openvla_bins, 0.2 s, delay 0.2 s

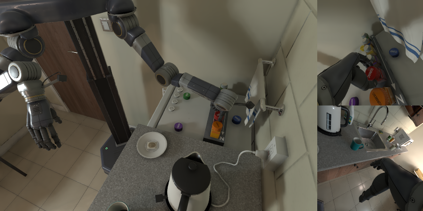R -379 102 628, 7 70 71, 32 66 -68, 96, tips 15 -12 123, 21 106 124, 4 106 125, -13 107 122, -28 104 102. L 318 46 865, 7 70 71, -25 70 -67, 44, tips 15 -15 124, 24 -74 126, 6 -75 125, -10 -40 66, -21 -39 60. Base. Camera 791, -7 -70 -71

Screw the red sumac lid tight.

128 128 128 128 128 128 255 128 128 128 128 128 128 128 128 128 128 128 128 128 128 128 128 128 129 133 182 183 71 129 119 127 128 131 127 128 133 127 128 128 126 128 128 127 128 128 128
